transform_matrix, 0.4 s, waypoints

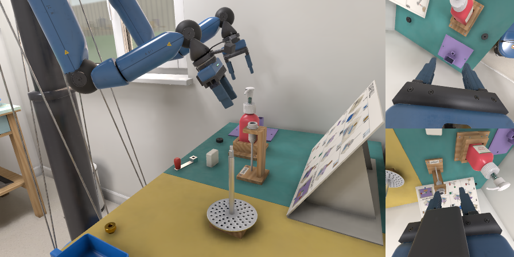R 560 -104 236, 50 6 -86, 16 97 16, 46. L 596 194 266, 31 -8 -95, -95 5 -31, 64. Base. Camera 601 -879 434, -19 92 -35, 98 18 -6
right matrix: -0.851 0.157 0.501 0.560 0.216 0.974 0.062 -0.104 -0.479 0.161 -0.863 0.236; gripper: 0.046
left matrix: -0.072 -0.948 0.310 0.596 -0.995 0.048 -0.085 0.194 0.065 -0.314 -0.947 0.266; gripper: 0.064
base: 0.000 0.000 0.000

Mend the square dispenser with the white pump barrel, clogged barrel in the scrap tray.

right matrix: -0.670 -0.144 0.729 0.505 -0.067 0.989 0.134 -0.021 -0.740 0.041 -0.672 0.225
left matrix: -0.668 -0.609 0.427 0.597 -0.714 0.686 -0.140 0.169 -0.208 -0.399 -0.893 0.270
